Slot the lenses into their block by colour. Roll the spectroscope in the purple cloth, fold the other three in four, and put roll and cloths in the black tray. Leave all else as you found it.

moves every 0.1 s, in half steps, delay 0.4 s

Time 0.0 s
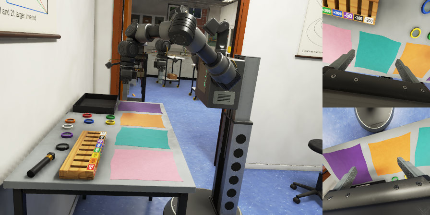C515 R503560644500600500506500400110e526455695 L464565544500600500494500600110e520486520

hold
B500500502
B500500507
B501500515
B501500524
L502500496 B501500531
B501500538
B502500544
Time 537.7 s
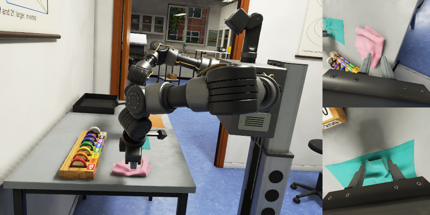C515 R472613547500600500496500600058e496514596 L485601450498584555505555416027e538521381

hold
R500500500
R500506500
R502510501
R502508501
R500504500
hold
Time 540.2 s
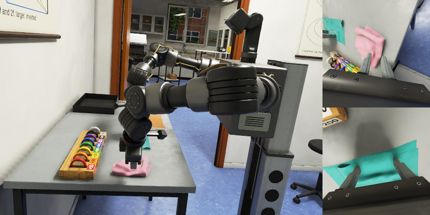C515 R472615545500600500495500600088e496516594 L485601450498584555505555416027e538521381

hold
hold
R500492500
R502484501
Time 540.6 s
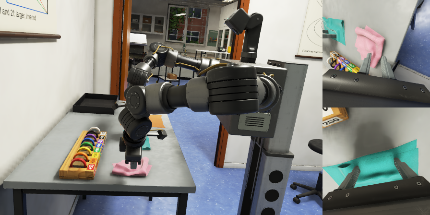C515 R472615545500600500495500600093e496516594 L485601450498584555505555416027e538521381

R502480501500502500500
R504480502500502500494
R506480502
R510480502501500498489
R511480500
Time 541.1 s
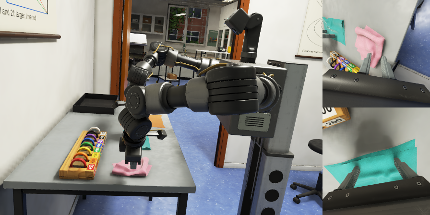C515 R472613545500600500495500600093e496515594 L485601450498584555505555416027e538521381

R512480498500500500495
R513482501
R510484502
R506488501
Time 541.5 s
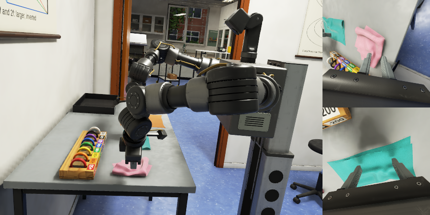C515 R474609545500600500496500600082e497512595 L485601450498584555505555416027e538521381

hold
hold
hold
R499502506500510500497
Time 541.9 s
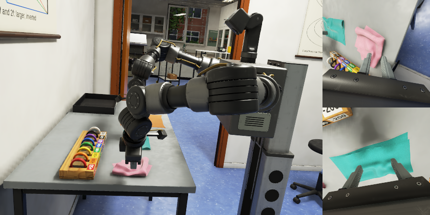C515 R476605545500600500496500600077e497509596 L485601450498584555505555416027e538521381

R497502512500522500496
R495500513500530500500
R494500515500534500500
R495502517500534500500
R495502517500534500496
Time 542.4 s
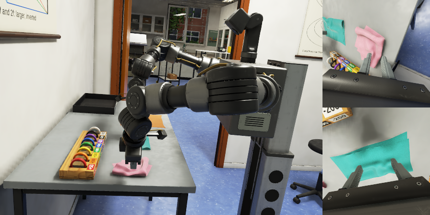C515 R476605545500600500499500600077e498509596 L485601450498584555505555416027e538521381

R496502516500534500500
R496502516500534500500
R496500516500534500500
R493500517500536500496e502500516
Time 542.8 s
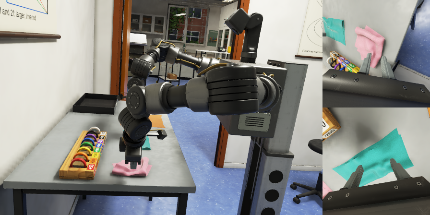C515 R475605548500600500523500597073e497511600 L485601450498584555505555416027e538521381

R493502517499534502500
R496502516499534502500
R496502516500534500500
R496500516500534500495
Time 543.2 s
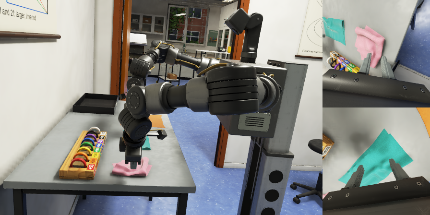C515 R474605552500600500547500588069e497513603 L485601450498584555505555416027e538521381

R496500516500534500500
R495502517500534500500
R495502517500536500500
R495502517500534500496
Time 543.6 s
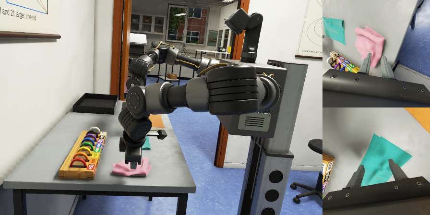C515 R472606555500600500569501573065e497514607 L485601450498584555505555416027e538521381

R493504517500534500500e503494508
R495508517500534500500e504486506
R494510519500534500500e502496510
R495516522500534500496
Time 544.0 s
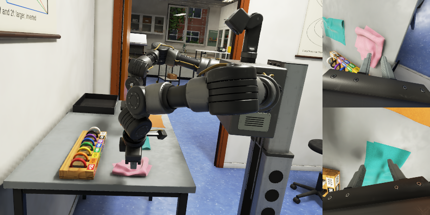C515 R471606559500600500585501552060e498515610 L485601450498584555505555416027e538521381

R495522522500532500500
R495522517500526500500
R498522510500516500500
R498522504500508500500
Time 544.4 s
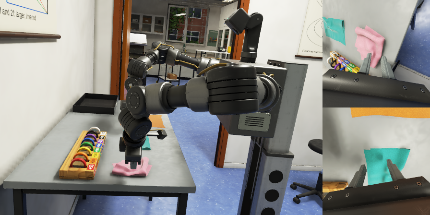C515 R470607563499600500596501529056e498515612 L485600450498584555505555416027e538521381

R499514502
hold
hold
hold
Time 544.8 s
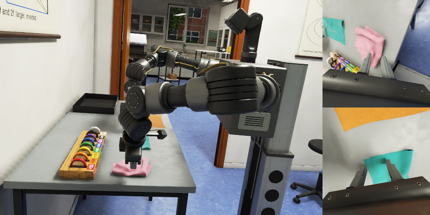C515 R469612566500600500600500510052e498519614 L485601450498584555505555416027e538521381

R505492498
R509484495500500500503
R511480494
R513478495
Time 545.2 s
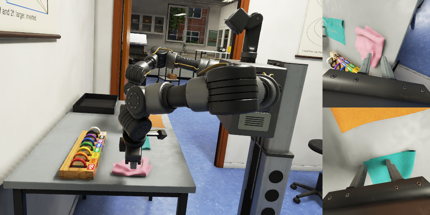C515 R469614567500600500600500509052e498520615 L485601450498584555505555416027e538521381

R515482495
R519488495501498498504
R523492492
R523494492500500500500
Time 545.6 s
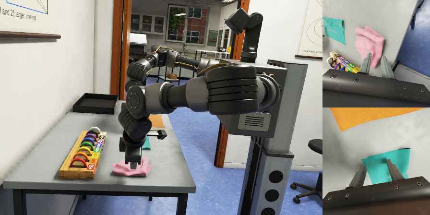C515 R471611565500600500600500509055e498519615 L485601450498584555505555416027e538521381

R525496493
R525496493500500500504
R525496493
R524496495
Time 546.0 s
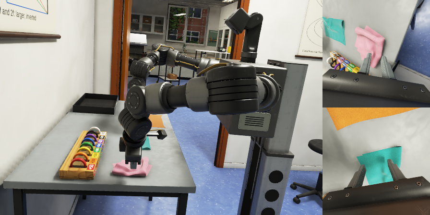C515 R475608564500600500600500509059e499517615 L485601450498584555505555416027e538521381

R519504495
R515512495e499502497
R510520498
R507524499
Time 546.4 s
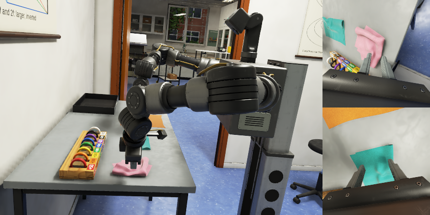C515 R480607562500600500600500509063e499516616 L485601450498584555505555416027e538521381

R504524500
R500520500
R500512500
hold
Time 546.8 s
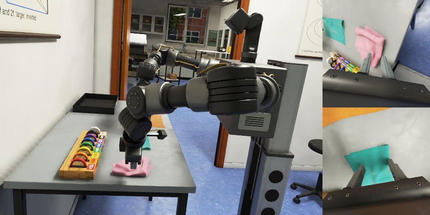C515 R483610562500600500600500509063e499517615 L485601450498584555505555416027e538521381

hold
hold
R499502502
R499508502
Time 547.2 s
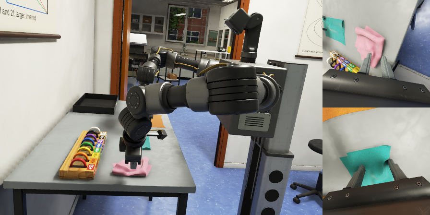C515 R483614562500600500600500509063e498520615 L485601450498584555505555416027e538521381

R500510500
hold
R500504500
R500502500
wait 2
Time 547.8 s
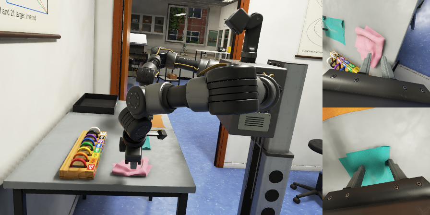C515 R483615562500600500600500509063e498521615 L485601450498584555505555416027e538521381

R500502500500500500504
R498502499
R496502500500500500506
R496502500
R496502500500500500504
R496502500
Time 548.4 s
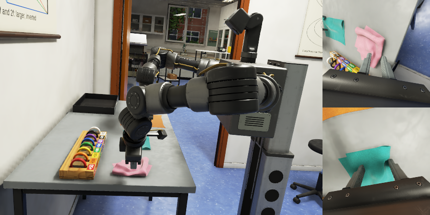C515 R483615562500600500600500509067e498521615 L485601450498584555505555416027e538521381

R496502500500500500503
R496502500
R496502500501500498504
R494502499
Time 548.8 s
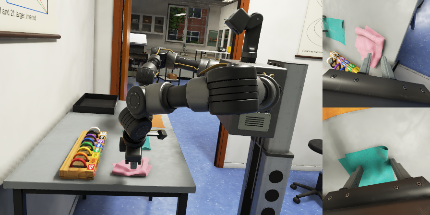C515 R482615562499600500600501509075e498521615 L485601450498584555505555416027e538521381

hold
hold
hold
R499504502498500499500
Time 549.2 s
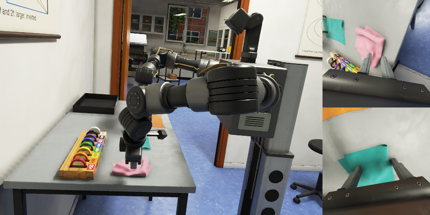C515 R482615561500600500600500509081e498521614 L485600450498584555505555416027e538521381

hold
hold
hold
R500488500501502498497
R500476500501500498495
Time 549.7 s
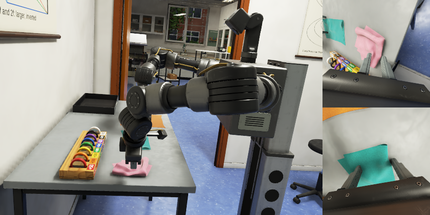C515 R481615561500600500600500509081e498521614 L485601450498584555505555416027e538521381

R499470493501496498500
R501470487501490498497
R500476478500480500500
R500486474500470500500
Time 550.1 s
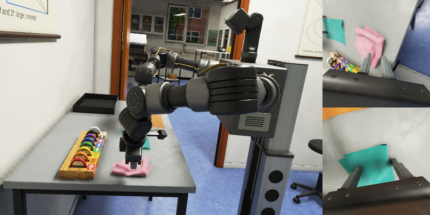C515 R481614561500600500600500509081e498521615 L485601450498584555505555416027e538521381

R500492470500466500500
R500492470500466500495
R500492470500466500500
R499492471500466500500
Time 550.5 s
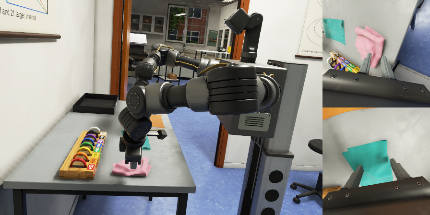C515 R481608559500600500599500517073e498516612 L485601450498584555505555416027e538521381

R502492470500466500500
R502492470500466500495
R500492470500468500500e501484468
R500492470500468500500
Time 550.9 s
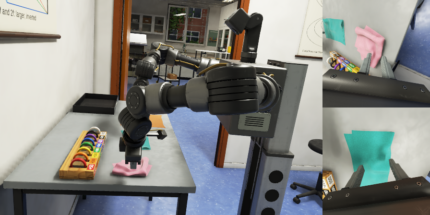C515 R481607552501600501591499542068e497515606 L485601450498584555505555416027e538521381

R502492470500466500500
R500494470500466500495
R499498467500466500500
R500502463500466500500
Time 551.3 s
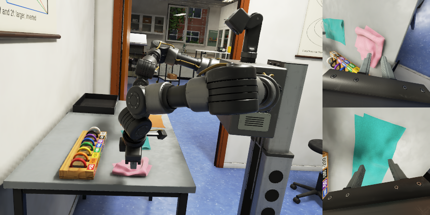C515 R481605546500600501578499563063e497512599 L485601450498584555505555416027e538521381

R500504463499466502500
R500504463497468501495
R500506463498468499500
R500506463500466500497
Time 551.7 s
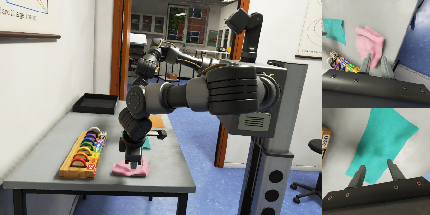C515 R481604539500600501559499581058e497510592 L485601450498584555505555416027e538521381

R501506461500466500500
R501506461500466500500
R500506463500466500500
R498504464500468500496
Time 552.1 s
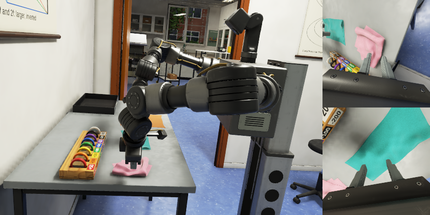C515 R481605531500600500537500593053e497510584 L485601450498584555505555416027e538521381

R499504467500472500500e509494463
R500504474499478502500
R502502486499488502500
R502500496500496500500
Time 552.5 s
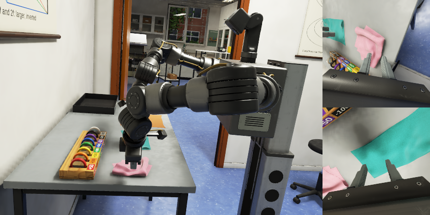C515 R481606522500600501512499599050e498511575 L485601450498584555505555416027e538521381

hold
hold
R502506501500494500500
R504512500500486500497
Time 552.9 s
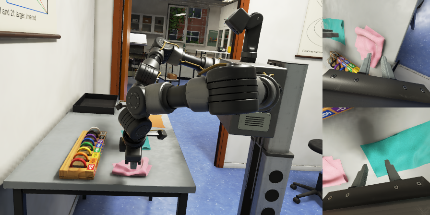C515 R481607517500600501496499600046e500510569 L485601450498584555505555416027e538521381

R505516498502484501500
R505516498502486501500
R504516500502490501500
R502516501
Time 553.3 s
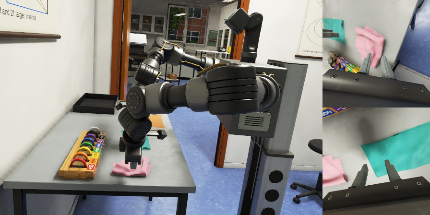C515 R481607517500600501493499600046e500510569 L485601450498584555505555416027e538521381

R500516500
R499516502
hold
R500502500
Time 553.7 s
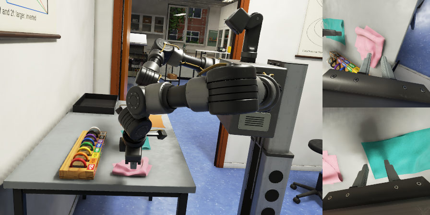C515 R482611516499600502483498599043e500512567 L485601450498584555505555416027e538521381

hold
hold
hold
hold
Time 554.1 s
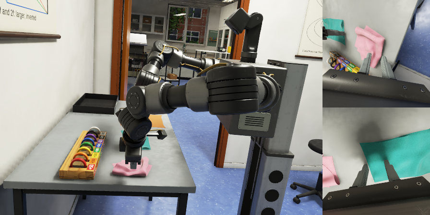C515 R482614517499600502483498598043e499514567 L485601450498584555505555416027e538521381

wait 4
R500506500
R500512500
R502512501
R502510501
hold
R502508501
hold
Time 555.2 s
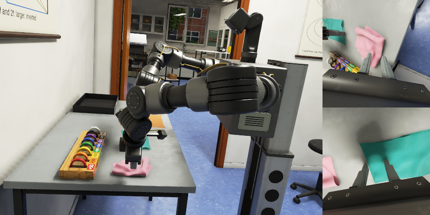C515 R482615516499600502483498599043e499515566 L485601450498584555505555416027e538521381

hold
R501506503
hold
hold
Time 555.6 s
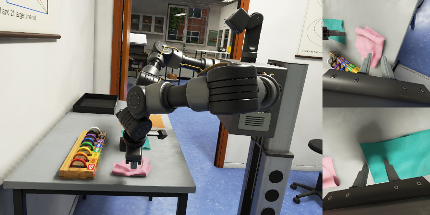C515 R482615516499600502483498599043e499515567 L485601450498584555505555416027e538521381

hold
hold
R502508501
R502508501499498497500
hold
R500508500500500500500
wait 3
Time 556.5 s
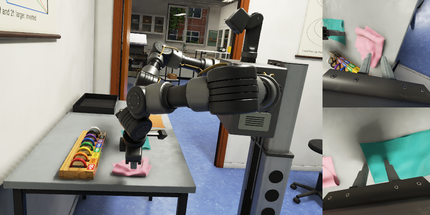C515 R482615516500600501482499598043e499515567 L485600450498584555505555416027e538521381

hold
hold
R502506501
hold
R500508500
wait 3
R499508502500500500497
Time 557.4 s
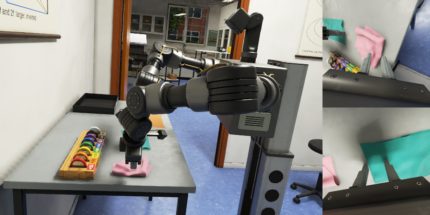C515 R482615516499600501483499598043e499515567 L485601450498584555505555416027e538521381

hold
R500506504501500498494
R499506506
R499508506500500500496
R499508508
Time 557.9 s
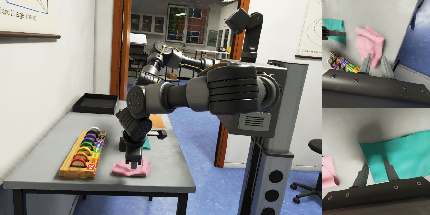C515 R482615516499600501483499598040e499515567 L485600450498584555505555416027e538521381

R499506506500500500496
R499506506
R499508506500500500497
R499508508
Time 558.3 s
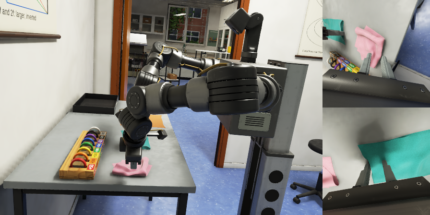C515 R482615517500600501483499598033e499515568 L485600450498584555505555416027e538521381

R499506506500500500496
R499506506
R498508504
hold
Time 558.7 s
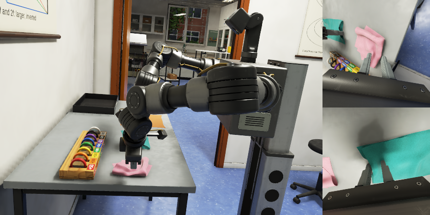C515 R482615518499600501483499599026e499515569 L485600450498584555505555416027e538521381

R500508504
hold
hold
R498508504501500498496
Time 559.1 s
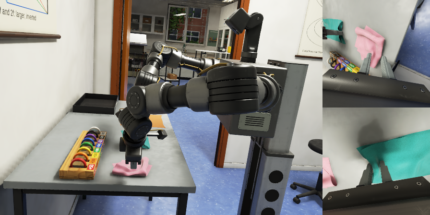C515 R481615519499600501483499599021e498515570 L485600450498584555505555416027e538521381

R499506506
R499506508500500500491
R499504506
R499504506500500500496
R499506506
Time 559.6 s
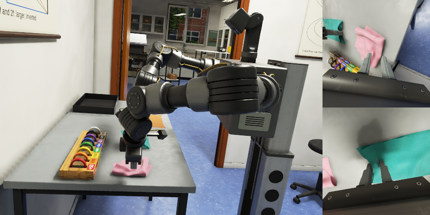C515 R481615519500600501483499599021e498515570 L485600450498584555505555416027e538521381

R499504508500500500493
R499504508
R497506507500500500494
R499504506500498500494
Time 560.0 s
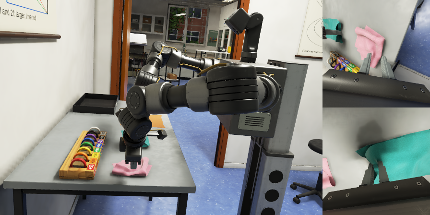C515 R481615520500600501483499599013e498515571 L485601450498584555505555416027e538521381

R499504506500498500494
hold
R500506504
hold
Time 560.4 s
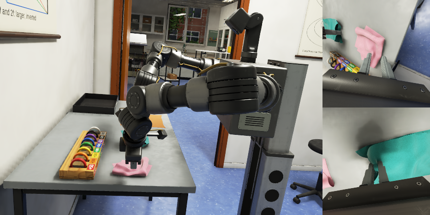C515 R481615521500600501483499599012e498515572 L485600450498584555505555416027e538521381

hold
R501504503
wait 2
R499494502
R500488504501502498500
R500484504
R499482506
